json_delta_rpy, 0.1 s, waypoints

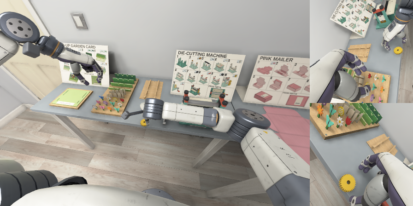R 460 147 54, 2 1 -100, 88 48 3, 64, tips 15 7 124, 23 86 125, 6 86 125, -10 40 66, -22 39 59. L 445 368 272, 0 0 -100, -69 72 0, 31, tips 15 -24 125, 24 -70 126, 7 -69 125, -10 -40 66, -21 -39 59. Base. Camera 128 18 542, 67 16 -72, 23 -97 0

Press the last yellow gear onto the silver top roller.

{"right": {"position": {"x": -4.3, "y": 8.9, "z": -37.1}, "rotation": {"roll": 0.0, "pitch": 0.1, "yaw": 0.0}, "grip": 0.44, "thumb": {"thumb_x": 0.1, "thumb_y": 11.0, "thumb_z": 0.0}, "index": {"index_x": 0.6, "index_y": -11.3, "index_z": 0.0}, "middle": {"middle_x": -0.1, "middle_y": -11.3, "middle_z": 0.1}, "ring": {"ring_x": 0.0, "ring_y": 0.1, "ring_z": -0.5}, "little": {"little_x": 0.2, "little_y": 0.0, "little_z": 0.0}}, "left": {"position": {"x": 0.1, "y": -0.2, "z": 0.1}, "rotation": {"roll": 0.2, "pitch": -0.3, "yaw": 0.6}, "thumb": {"thumb_x": 0.2, "thumb_y": 0.2, "thumb_z": -1.2}, "index": {"index_x": 0.0, "index_y": -0.8, "index_z": -1.0}, "middle": {"middle_x": 0.0, "middle_y": 0.1, "middle_z": 0.0}, "little": {"little_x": 0.7, "little_y": 0.0, "little_z": -0.7}}, "base": {"forward": 0.0, "left": -0.1, "turn_left": 0.0}}
